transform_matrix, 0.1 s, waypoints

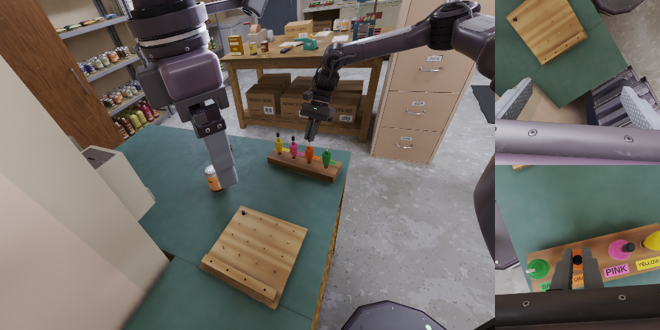R 472 -440 172, 19 46 -87, 92 -39 0, 11. L 505 87 513, 0 0 -100, -71 71 0, 110. Base. Camera 348 277 677, 38 -66 -64, -91 -37 -17
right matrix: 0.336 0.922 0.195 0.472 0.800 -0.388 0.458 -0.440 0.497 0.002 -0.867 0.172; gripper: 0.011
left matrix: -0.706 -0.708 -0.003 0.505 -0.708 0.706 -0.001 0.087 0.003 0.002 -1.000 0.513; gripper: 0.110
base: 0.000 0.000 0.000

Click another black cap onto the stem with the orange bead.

right matrix: 0.345 0.917 0.199 0.472 0.795 -0.398 0.457 -0.440 0.498 0.001 -0.867 0.163; gripper: 0.000
left matrix: -0.712 -0.703 -0.002 0.504 -0.703 0.712 -0.003 0.086 0.004 0.000 -1.000 0.513
